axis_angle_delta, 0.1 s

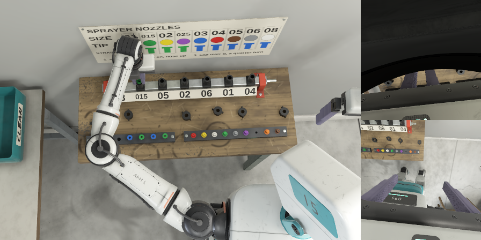R 300 -100 494, 0 0 -100, 0 -100 0, 128. L 508 465 121, -1 0 -100, 11 -99 0, 18. Base. Camera 46 279 1399, 25 2 -97, 6 -100 -1

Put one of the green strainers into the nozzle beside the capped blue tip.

right position: 0.0 0.0 0.0
left position: 0.0 0.1 -0.9; rotation: -0.14 -0.89 -0.44 0.1; gripper: 1.5
base: 0.0 0.0 0.0
